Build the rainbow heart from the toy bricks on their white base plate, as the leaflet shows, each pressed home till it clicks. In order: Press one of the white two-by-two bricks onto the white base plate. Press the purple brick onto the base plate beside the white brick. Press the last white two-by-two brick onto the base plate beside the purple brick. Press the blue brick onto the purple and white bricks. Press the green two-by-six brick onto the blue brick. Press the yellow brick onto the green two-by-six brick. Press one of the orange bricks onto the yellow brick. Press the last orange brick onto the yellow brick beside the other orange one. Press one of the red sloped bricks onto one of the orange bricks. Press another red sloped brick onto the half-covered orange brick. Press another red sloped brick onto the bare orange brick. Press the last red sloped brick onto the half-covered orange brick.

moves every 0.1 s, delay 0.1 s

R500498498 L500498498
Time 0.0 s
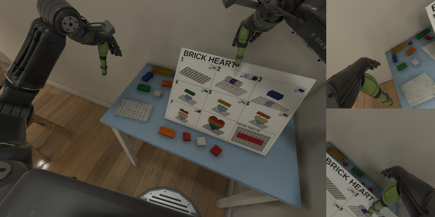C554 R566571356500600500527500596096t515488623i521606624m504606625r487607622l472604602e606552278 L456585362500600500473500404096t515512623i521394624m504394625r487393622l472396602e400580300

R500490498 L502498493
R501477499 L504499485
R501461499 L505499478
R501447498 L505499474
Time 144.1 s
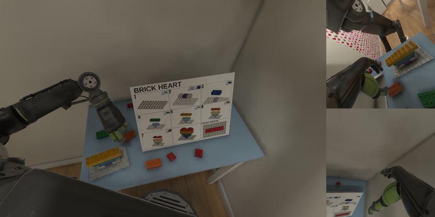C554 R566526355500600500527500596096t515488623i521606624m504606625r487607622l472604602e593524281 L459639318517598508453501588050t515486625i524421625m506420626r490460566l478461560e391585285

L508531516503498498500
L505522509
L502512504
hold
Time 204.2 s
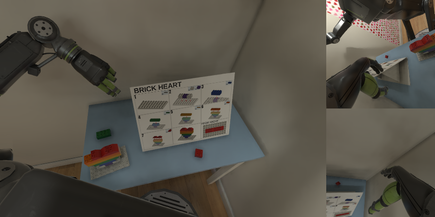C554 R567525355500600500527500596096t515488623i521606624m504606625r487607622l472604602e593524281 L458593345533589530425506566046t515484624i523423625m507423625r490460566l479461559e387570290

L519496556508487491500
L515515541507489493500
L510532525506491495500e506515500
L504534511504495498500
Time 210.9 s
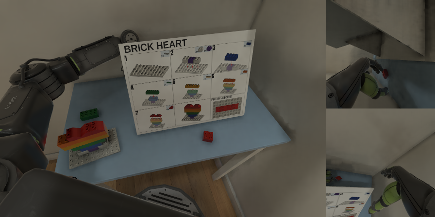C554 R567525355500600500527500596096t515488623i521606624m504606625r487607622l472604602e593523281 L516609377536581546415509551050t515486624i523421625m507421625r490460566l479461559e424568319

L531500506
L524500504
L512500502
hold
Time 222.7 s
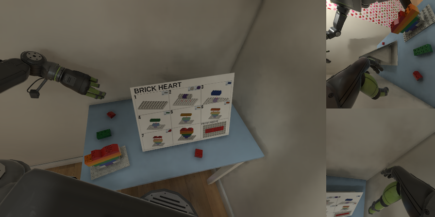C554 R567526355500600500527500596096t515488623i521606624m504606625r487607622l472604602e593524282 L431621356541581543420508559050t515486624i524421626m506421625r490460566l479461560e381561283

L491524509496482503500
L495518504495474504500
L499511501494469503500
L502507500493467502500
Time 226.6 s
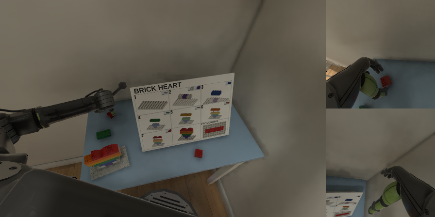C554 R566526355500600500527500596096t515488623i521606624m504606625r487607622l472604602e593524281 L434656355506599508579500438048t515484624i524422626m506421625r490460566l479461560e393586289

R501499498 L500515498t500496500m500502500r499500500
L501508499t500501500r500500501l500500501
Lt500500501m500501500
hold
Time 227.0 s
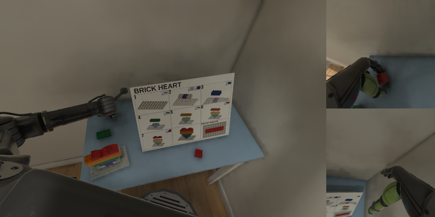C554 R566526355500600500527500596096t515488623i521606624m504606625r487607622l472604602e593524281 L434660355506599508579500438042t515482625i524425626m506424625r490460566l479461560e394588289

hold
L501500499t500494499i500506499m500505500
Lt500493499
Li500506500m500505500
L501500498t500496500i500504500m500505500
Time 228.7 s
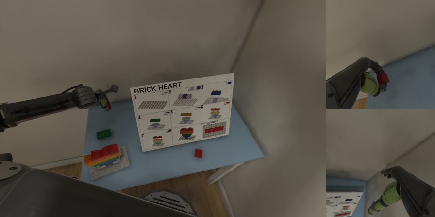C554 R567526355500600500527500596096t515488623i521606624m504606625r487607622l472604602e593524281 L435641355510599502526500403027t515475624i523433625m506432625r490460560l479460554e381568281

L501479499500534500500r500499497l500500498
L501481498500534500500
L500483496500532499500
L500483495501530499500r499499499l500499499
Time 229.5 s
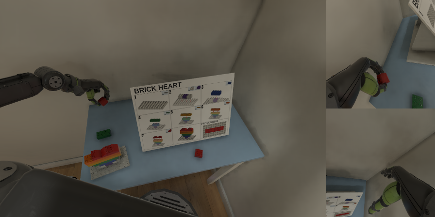C554 R567526355500600500527500596096t515488623i521606624m504606625r487607622l472604602e593524281 L435627351508599493436500423027t515475624i523433625m506432625r490458557l478459552e377557275

L502489486500534500500
L503490485500534500500
L502492483500535500500
L501493483500534500500
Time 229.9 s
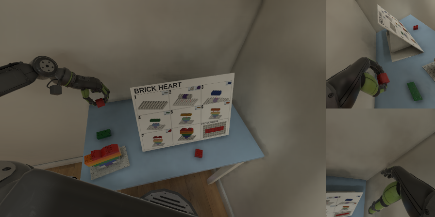C554 R567526355500600500527500596096t515488623i521606624m504606625r487607622l472604602e593524281 L435623345503599490406500466027t515475624i523433625m506432625r490457556l478458551e378559278

L501495482500534500500e507507514
L501497481500534500500
L502498481500534500500
L501499480500534501500
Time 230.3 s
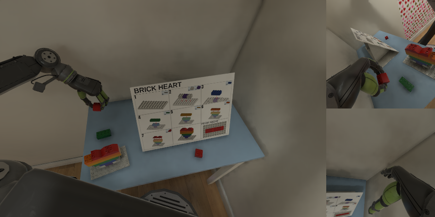C554 R567525355500600500527500596096t515488623i521606624m504606625r487607622l472604602e593524281 L435621337499600490401501517027t515475624i523433625m506432625r490457556l478458551e381562283

L501499480500534501500
L501499479500534501500
L501499478500534501500
L500499477500534501500
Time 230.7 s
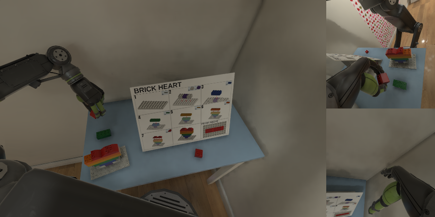C554 R567525355500600500527500596096t515488623i521606624m504606625r487607622l472604602e593524281 L434621328494600493423500564027t515475624i523433625m506432625r490457556l478458551e384565287

L500500474500533501500
L500500471499533501500
L500499463499528501500
L500499449500515501500
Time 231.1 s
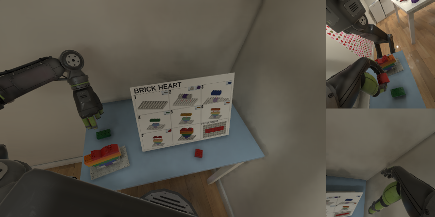C554 R567525355500600500527500596096t515488623i521606624m504606625r487607622l472604602e593524281 L434621316491599496462500592027t515475624i523433625m506432625r490457556l478458551e384566287

L500501441
L500503443
L500506456
L500511471
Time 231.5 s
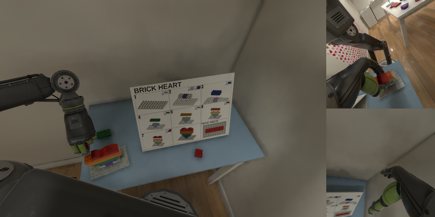C553 R567525355500600500527500596096t515488623i521606624m504606625r487607622l472604602e593524282 L433623293490599497466499594027t515475624i523433625m506432625r490457556l478458551e377557276

L501511485
L501506494
hold
hold
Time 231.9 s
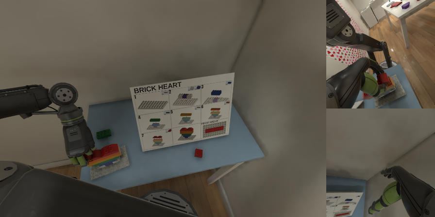C554 R567526356500600499527500596096t515488623i521606624m504606625r487607622l472604602e593524281 L433627289490599497465500594027t515475624i523433625m506432625r490457556l478458551e376556274

hold
hold
hold
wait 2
L501505500499500500500
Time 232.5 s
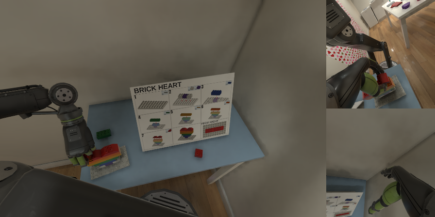C554 R567525355500600500527500596096t515488623i521606624m504606625r487607622l472604602e593524282 L433626289490599496465500594027t515475624i523433625m506432625r490457556l478458551e376556274

L501511502498500500500
L502513501
L502510500
L501505499
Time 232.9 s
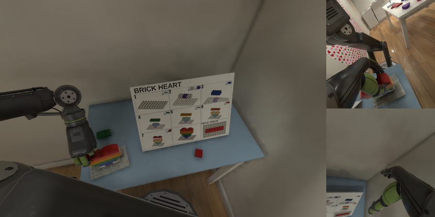C554 R567525356500600500527500596096t515488623i521606624m504606625r487607622l472604602e593524281 L433631290490599494465502594027t515475624i523433625m506432625r490457556l478458551e377559276

hold
hold
hold
hold
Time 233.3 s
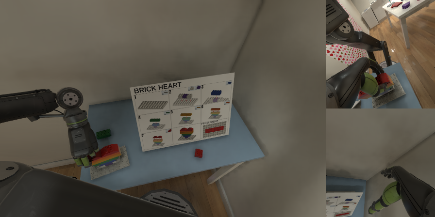C554 R567525355500600500527500596096t515488623i521606624m504606625r487607622l472604602e593524282 L433632290490599495465502594027t515475624i523433625m506432625r490457556l478458551e377560276

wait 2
L501500499
L502501499
L502501499499499500500
L502501499
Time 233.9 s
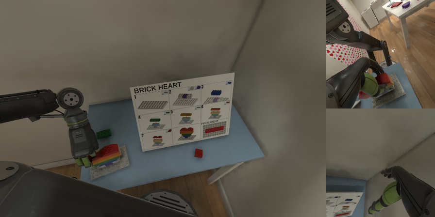C554 R567525355500600500527500596096t515488623i521606624m504606625r487607622l472604602e593524282 L434633290490599494464502593027t515475624i523433625m506432625r490457556l478458551e378560276

L501501498500500500500
L500502499
hold
hold
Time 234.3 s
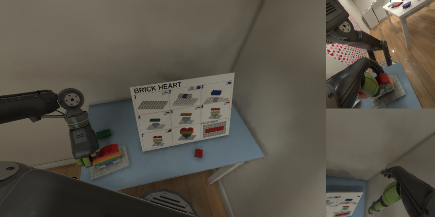C554 R567525355500600500527500596096t515488623i521606624m504606625r487607622l472604602e593524282 L434633290490599494464502593027t515474624i523433625m506432625r490457556l478458551e378560277

hold
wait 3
L501504498t501480495i499509498m499509497
L500507498501500499500t503471490i499514496m499514495
L500509499t503470489
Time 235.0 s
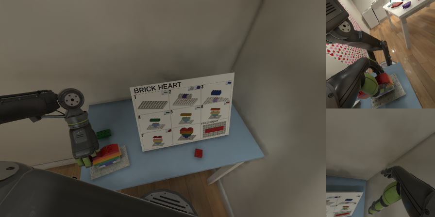C554 R567525356500600500527500596096t515488623i521606624m504606625r487607622l472604602e593524282 L434634290490599494464502593026t515474624i523433625m506433625r490457556l478458551e377560276

L500509499501500498500i498514496m500514495
Lt503470489i498515496m500513495
L500508499500500500500
L501508499499500501500
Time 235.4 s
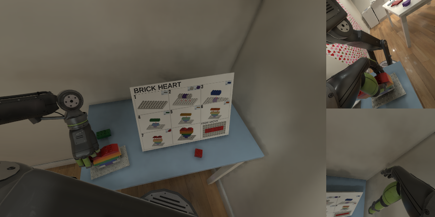C553 R567525356500600500527500596096t515488623i521606624m504606625r487607622l472604602e593524282 L433635290492600495464502593025t515474624i524433625m507433624r490457556l478458551e377560277

L501508499499500502500
L501504499
L500500499500500501500
L500499498
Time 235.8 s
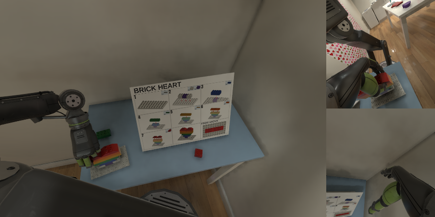C553 R567526356500600500527500596096t515488623i521606624m504606625r487607622l472604602e593524282 L434634290490599494464502593026t516473624i524433625m507433624r490457556l478458551e378561277

hold
hold
hold
hold
hold
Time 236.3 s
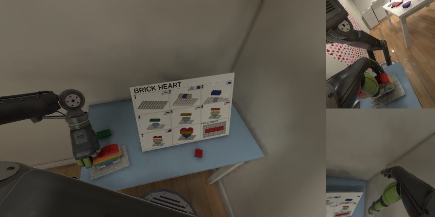C554 R567525355500600500527500596096t515488623i521606624m504606625r487607622l472604602e593524282 L434634290490599494464502593026t515474624i524433625m506433625r490457556l478458551e378561277

Lt501484496i499508498m499507498
L501499499t501500500i500501500m500501500
Lt500502500i500498500m500498500
L500499499t500504500i500496500m500496500
L500499499t500510500i500489500m500489500r500501502l500501501
L500497499t500514500i500486500m500485500r500503503l500500503
L501487499t500510500m500490500r500502506l500501503
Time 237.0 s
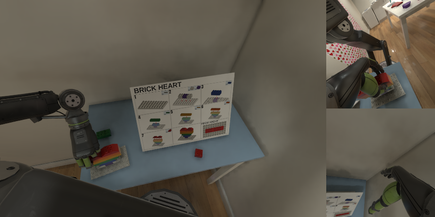C554 R567525355500600500527500596096t515488623i521606624m504606625r487607622l472604602e593524282 L434634290490599494464502593042t515481624i524425626m507425625r490458557l478458551e378561277

L502474502i499495500r500501504l501502506
L504464512r500500503
L506460524r500500502l500500503
L509465535r500500502l500500502e511510522
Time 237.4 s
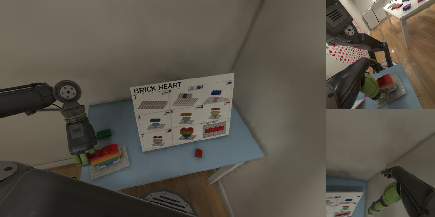C553 R567525355500600500527500596096t515488623i521606624m504606625r487607622l472604602e593524282 L435622294490599494464502593057t515489624i524417626m507417625r490460562l479461557e378559278

L511473541r500500502e517513530
L511480540500500500500r500500502
L509486534r500500502
L507494525
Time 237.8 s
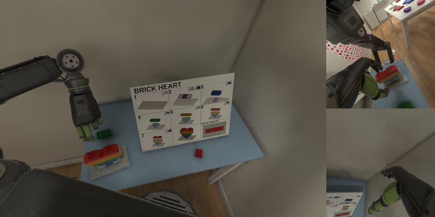C554 R567526356500600500527500596096t515488623i521606624m504606625r487607622l472604602e593524281 L439612311490599494464502593057t515489624i523417626m506417625r490460565l478460559e386565289

L505500516
L503501507
hold
hold
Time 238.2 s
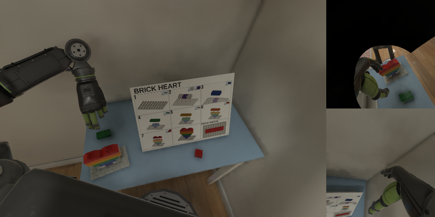C554 R567526355500600500527500596096t515488623i521606624m504606625r487607622l472604602e593524281 L440612318490599494464502593057t515489624i523417626m506417625r490460566l478460559e388567293

hold
hold
hold
hold
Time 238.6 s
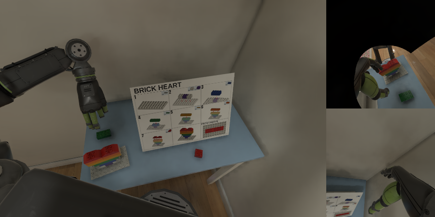C554 R567526355500600500527500596096t515488623i521606624m504606625r487607622l472604602e593524281 L441612318490599494464502593057t515489624i523417626m506417625r490460566l478460559e388567293

hold
hold
hold
hold
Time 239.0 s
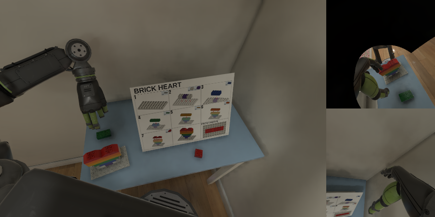C554 R567526355500600500527500596096t515488623i521606624m504606625r487607622l472604602e593524281 L441612318490599494464502593057t515489624i523417626m506417625r490460566l478460559e388567293

done
